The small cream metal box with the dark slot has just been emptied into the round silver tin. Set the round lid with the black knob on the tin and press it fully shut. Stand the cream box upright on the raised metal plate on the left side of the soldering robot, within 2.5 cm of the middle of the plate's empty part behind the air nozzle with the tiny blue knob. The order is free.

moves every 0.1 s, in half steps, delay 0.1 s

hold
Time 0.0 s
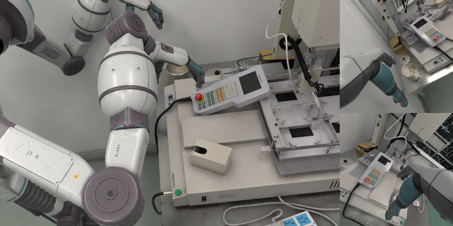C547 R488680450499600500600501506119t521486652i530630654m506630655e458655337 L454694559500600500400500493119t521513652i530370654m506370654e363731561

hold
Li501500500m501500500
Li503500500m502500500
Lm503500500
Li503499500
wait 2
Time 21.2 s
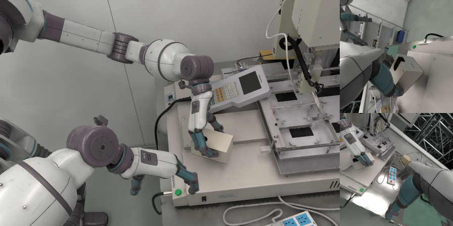C547 R478686361500600500600500506119t521486652i530630654m506630655e373631274 L518717420552580470544505589066t522486653i534400655m509400654e433703538

L518432577498488496500
L518440584496486495500
L518450582499486494500
L515462572499488494500
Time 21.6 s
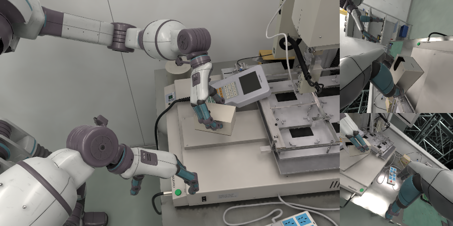C547 R478686361500600500600500506119t521486652i530630654m506630655e373631274 L522700439557578474534506594066t522486653i534400655m509400654e431697552

L511474553499492497500
L507486533499494497500
L503490517
hold
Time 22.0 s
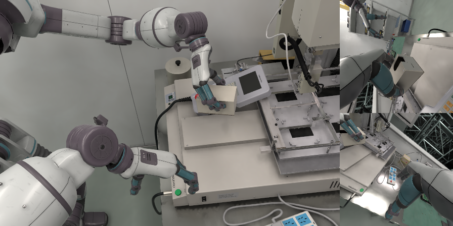C547 R478686362500600500600500506119t521486652i530630654m506630655e373631274 L525695449561576477529505596066t522486653i534400655m509400654e429696557

hold
hold
Le499514487
Le494536465
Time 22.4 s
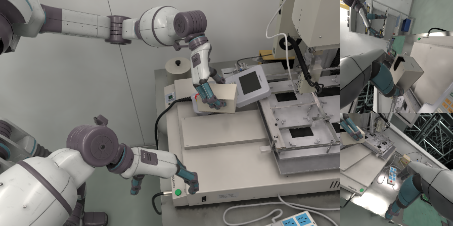C547 R478686361500600500600500506119t521486652i530630654m506630655e373631274 L525695450561576477529505596066t522486653i534400655m509400654e429697556

Le491550448
L499498497e491552441
Le492550437
Le492548432
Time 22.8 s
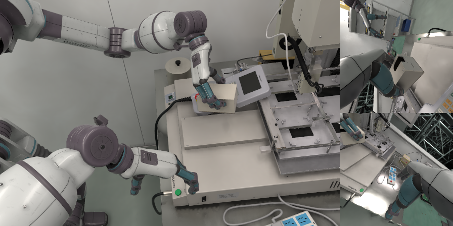C547 R478686361500600500600500506119t521486652i530630654m506630655e373631274 L525695450561576477529505595066t522486653i534400655m509400654e426708544

Le492544430
L498498499e491542427
Le493538423
L499498497e494534422
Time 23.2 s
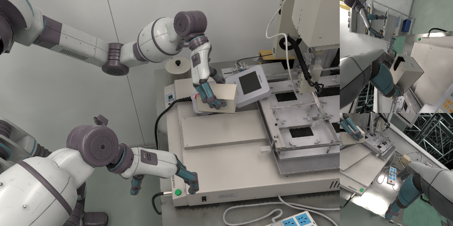C547 R478686361500600500600500506119t521486652i530630654m506630655e373631274 L525695450561576477529506595066t522486653i534400655m509400654e425715533

Le494526429
hold
hold
L499498502
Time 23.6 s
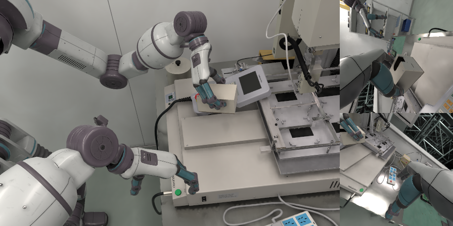C547 R478686361500600500600500506119t521486652i530630654m506630655e373631274 L525695450561576477529505596066t522486653i534400655m509400654e423720520

hold
hold
L501492524501496498500e498492539
L502486554501492496500e490488565
